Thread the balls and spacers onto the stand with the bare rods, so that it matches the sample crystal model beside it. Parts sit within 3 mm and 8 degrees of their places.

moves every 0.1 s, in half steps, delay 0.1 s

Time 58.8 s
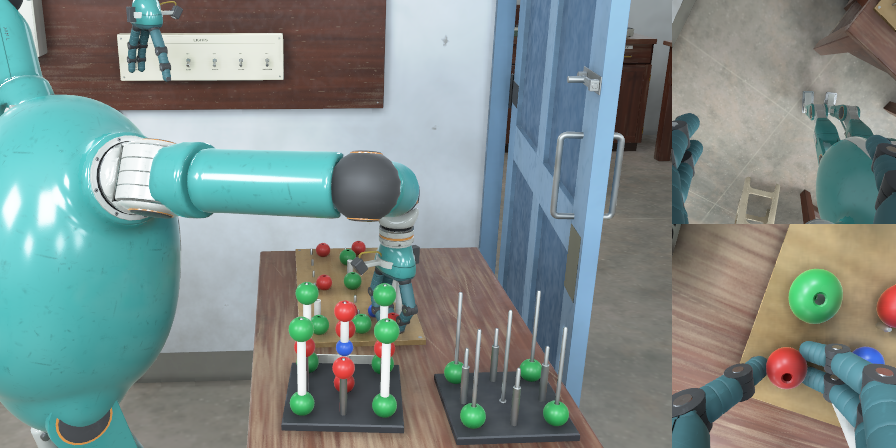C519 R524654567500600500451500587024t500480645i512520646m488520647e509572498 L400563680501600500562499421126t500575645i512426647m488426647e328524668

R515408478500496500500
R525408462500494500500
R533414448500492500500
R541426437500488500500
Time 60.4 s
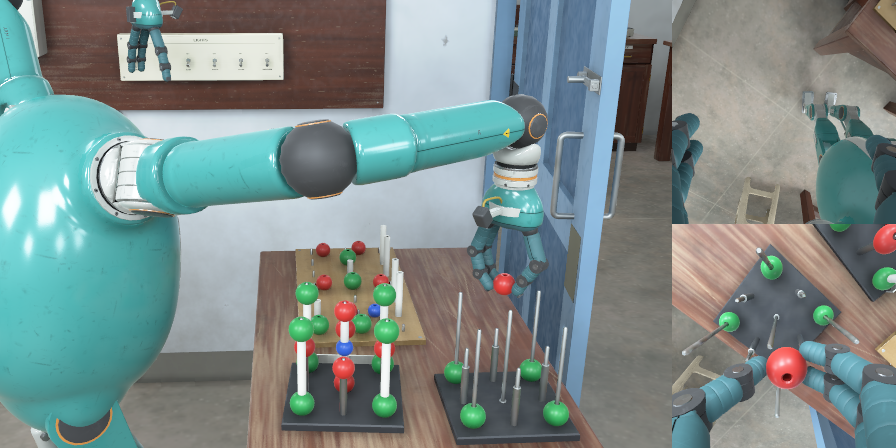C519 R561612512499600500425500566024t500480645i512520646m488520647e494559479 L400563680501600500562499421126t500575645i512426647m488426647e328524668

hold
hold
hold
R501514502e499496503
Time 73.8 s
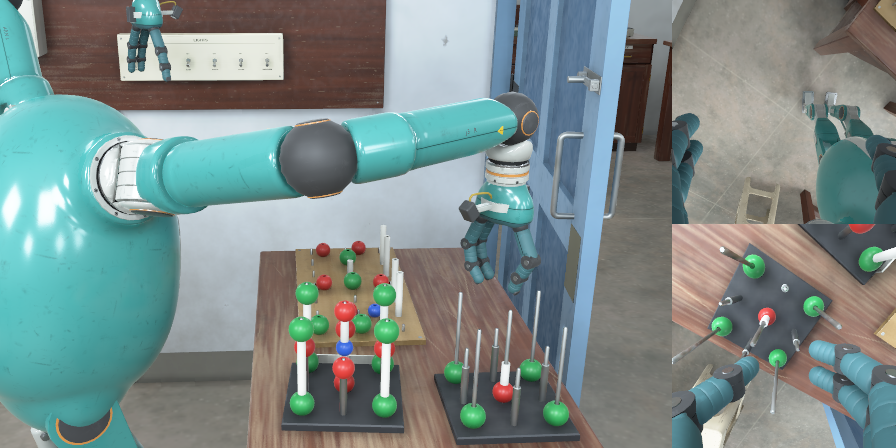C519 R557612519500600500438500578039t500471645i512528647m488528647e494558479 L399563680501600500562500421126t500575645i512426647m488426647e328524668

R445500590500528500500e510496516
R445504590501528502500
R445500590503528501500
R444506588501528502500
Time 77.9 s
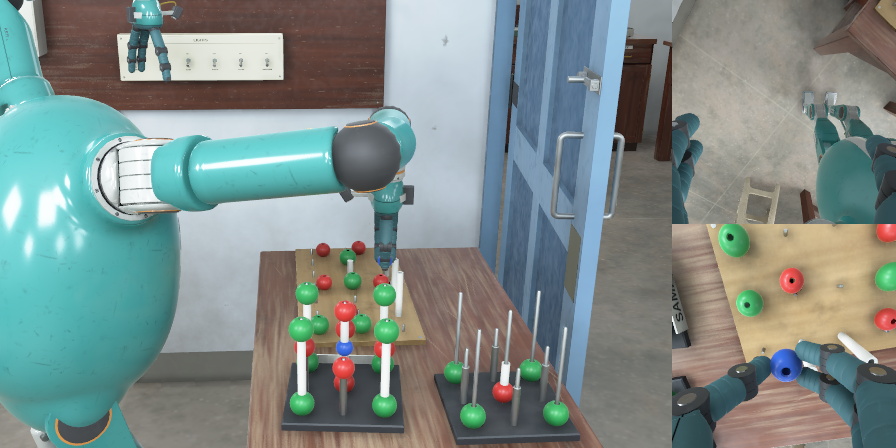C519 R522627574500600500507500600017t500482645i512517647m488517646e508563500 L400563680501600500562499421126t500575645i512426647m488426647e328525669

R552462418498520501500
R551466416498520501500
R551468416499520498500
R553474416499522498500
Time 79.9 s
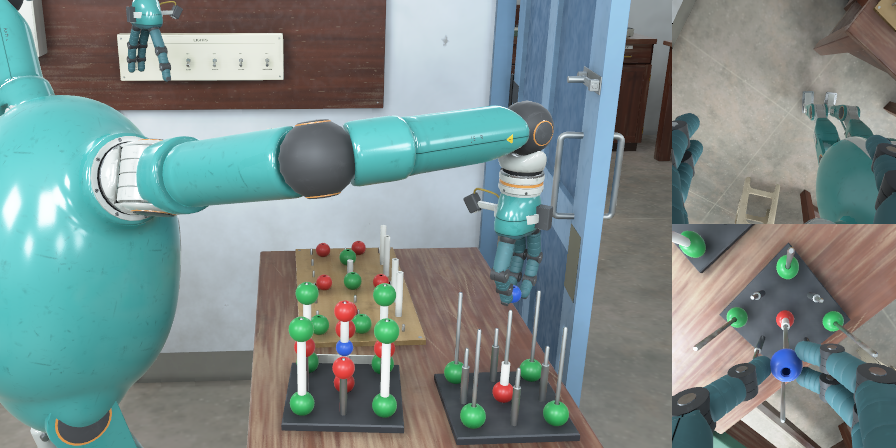C519 R562615510500600500558500581017t500482645i512517647m488517646e494558478 L399563680501600500562499421126t500575645i512426647m488426647e328525669

R498528501
R500528500
R500530500
R500542500
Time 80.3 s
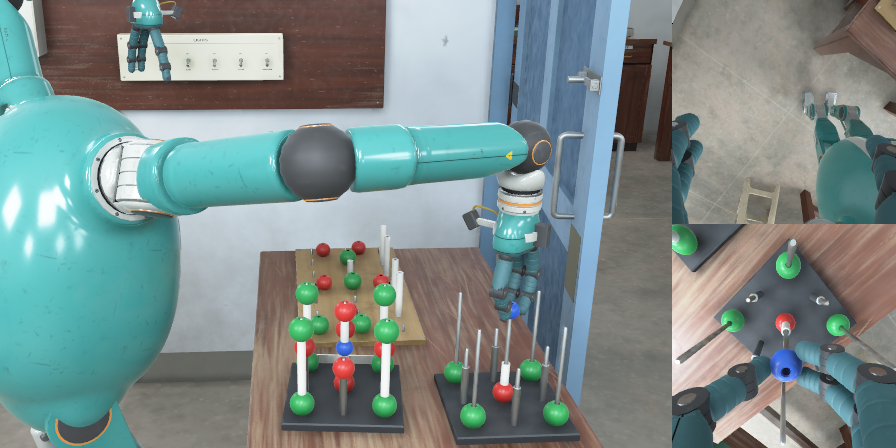C519 R562621510500600500558500581017t500482645i512517647m488517646e494560478 L399563680501600500562499421126t500575645i512426647m488426647e328525669

R500554500e504504505
R500560500
R500558500
R499550498
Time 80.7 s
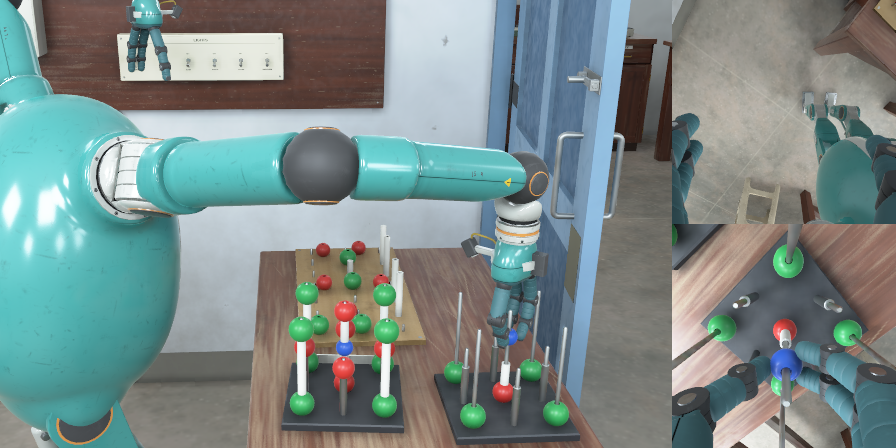C519 R562633510500600500558500581017t500482645i512517647m488517646e495561479 L399563680501600500562499421126t500575645i512426647m488426647e327524668

R500530500
R500514500
hold
hold
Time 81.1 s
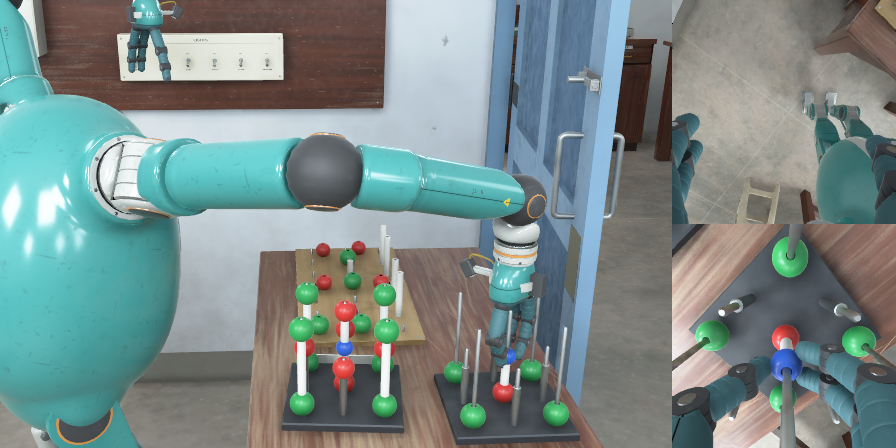C519 R562639510500600500558500581017t500482645i512517647m488517646e496563479 L399563680501600500562499421126t500575645i512426647m488426647e328524668

hold
R500502500t500504499i500496499m500497500
Rt500501500i500499500m500499500
R500502500t500498500i500502500m500501500
Rt500497500i500503500m500503500
R500496500t500496500i500504500m500504500
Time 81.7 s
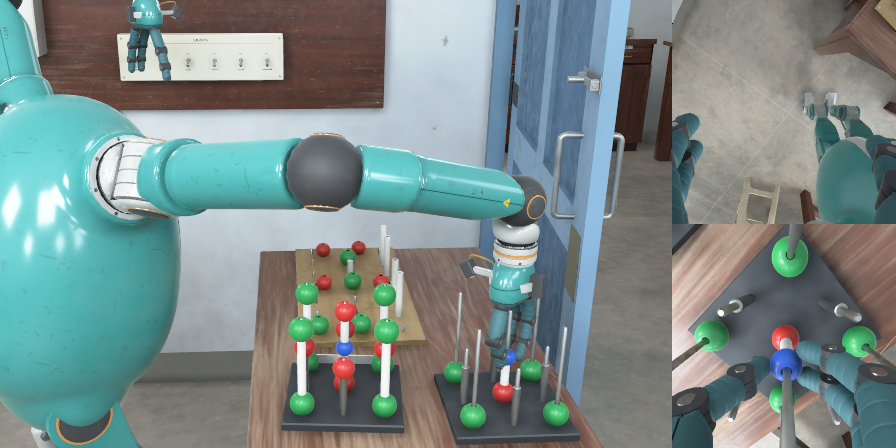C519 R562639510500600500558500581020t500481646i512518647m488518647e496563479 L399563680501600500562499421126t500575645i512426647m488426647e328524668

R500488500t500492500i500508500m500509500
R500470500t500489500i500511500m500511500
R501448502
R496424508
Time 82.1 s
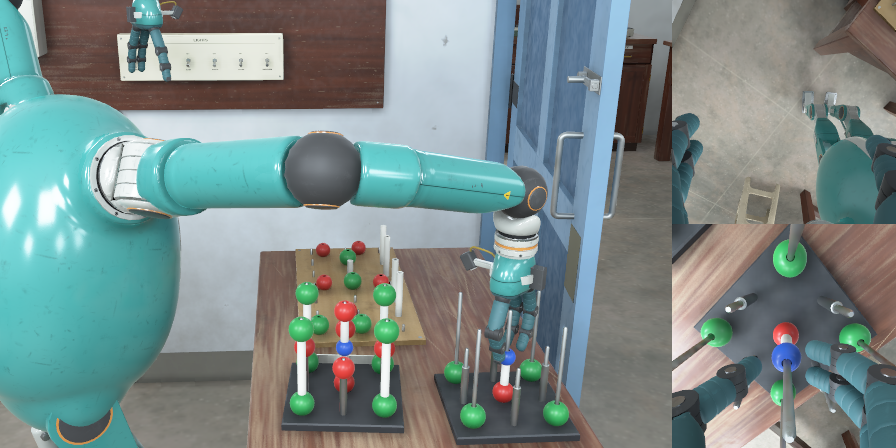C519 R562634510500600500558500581038t500472646i512527647m488527647e496562479 L400563680501600500562499421126t500575645i512426647m488426647e328524668

R489410517
R474416539
R460436561500498500500m500501500
R451462577501496502500
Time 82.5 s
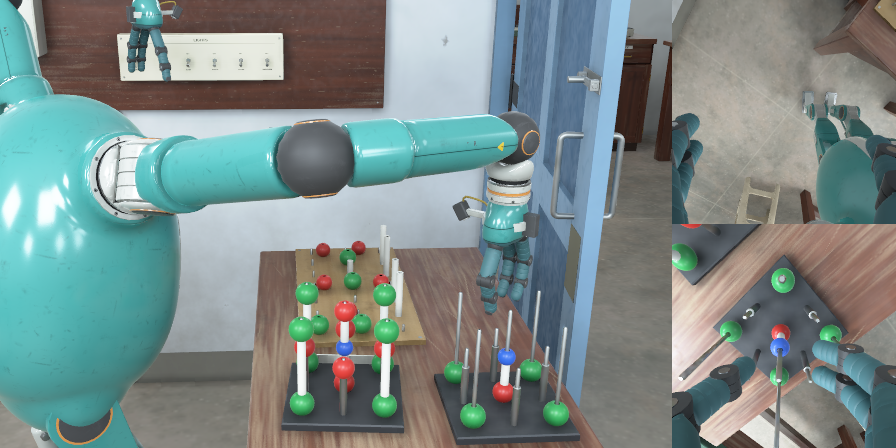C519 R558616516501600500558499582045t500468646i512531647m488530647e493558478 L399563680501600500562500421126t500575645i512426647m488426647e328524668

R445484583501496502500
R441496586500496500500
R442500588500494500500
R442502588501494502500
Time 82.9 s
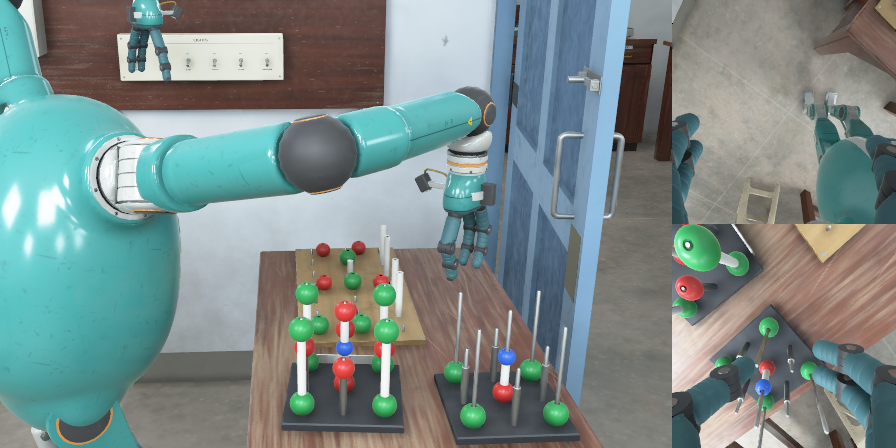C519 R545613534501600500555500583045t500468646i512531647m488531647e494557479 L400563680501600500562500421126t500575645i512426647m488426647e328524668

R442504588501496502500e523496528
R442508588501496502500
R442512588501496502500
R443522584501496502500
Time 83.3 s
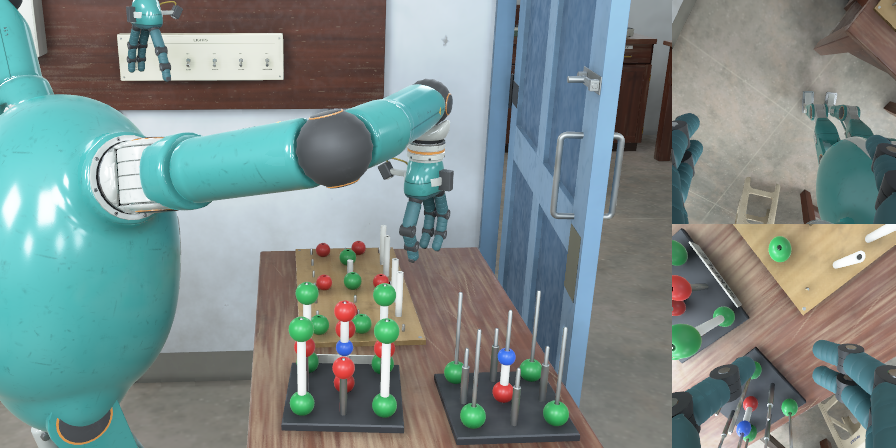C519 R532614554500600499552500585045t500468646i512531647m488531647e499557485 L399563680501600500562500421126t500575645i512426647m488426647e328524668

R443528584502496499500
R444534581502496499500
R446540581501496502500e532516561
R447546578501496502500e530516568
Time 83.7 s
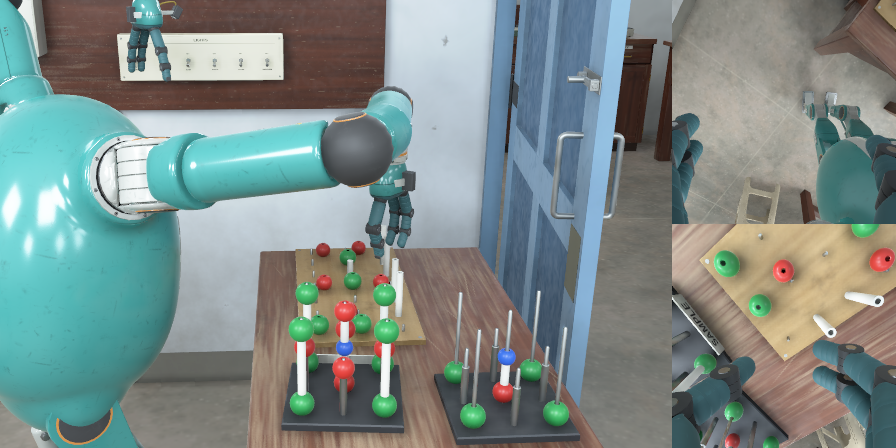C519 R519621572501600500549500587045t500468646i512531647m488531647e506560497 L399563680501600500562500421126t500575645i512426647m488426647e328524668

R449548577502496499500e527520571
R449546577502496499500
R446550576501496502500
R446550576501496502500
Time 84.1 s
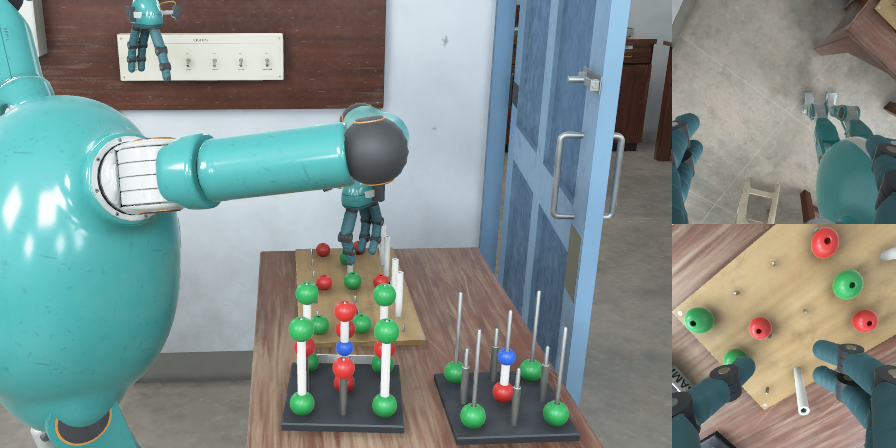C519 R508631589500600500547500588045t500468646i512531647m488531647e512565513 L399563680501600500562500421126t500575645i512426647m488426647e328525669

R448550576500496500500
R451546570
R457540564502496499500
R468530547e496516554
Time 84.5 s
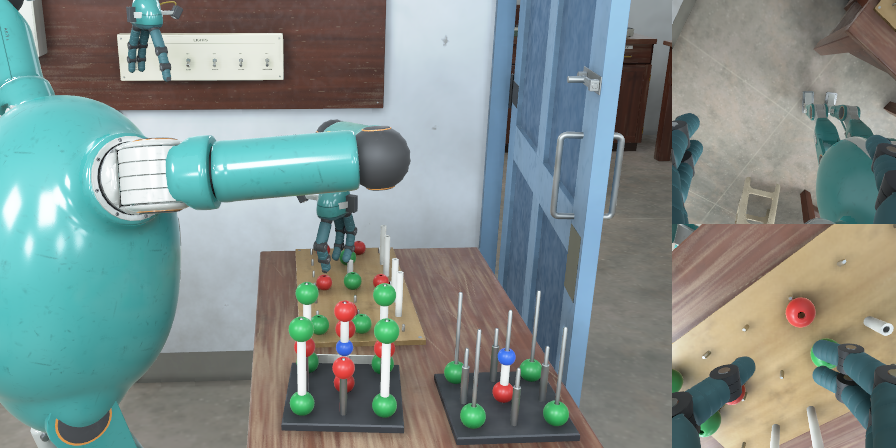C519 R497642605500600499544501590045t500468646i512531647m488531647e515572532 L400563680501600500562500421126t500575645i512426647m488426647e328525669

R478520529
R490508514
hold
hold
